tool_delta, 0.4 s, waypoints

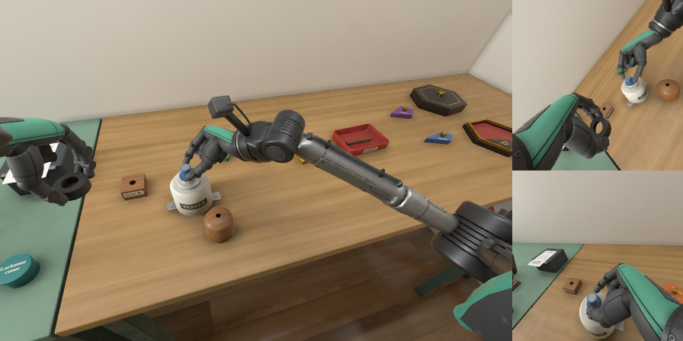R -122 349 337, -67 71 -22, -30 0 95, 17, tips 15 23 124, 16 65 126, 7 45 63, -10 42 57, -22 41 52. L -264 280 229, 1 100 0, -12 0 -99, 37, tips 15 -20 124, 23 -72 125, 6 -73 126, -10 -43 55, -22 -42 50. Base. Head -17 39. Camera 1284, 3 73 69, 100 -4 0

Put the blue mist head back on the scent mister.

R472495447500504500523t499486500i499519500m499499509r500498506l501498506 L543459505500501422485t501485497i499505499m500509497r500500500l501501501 B500500500
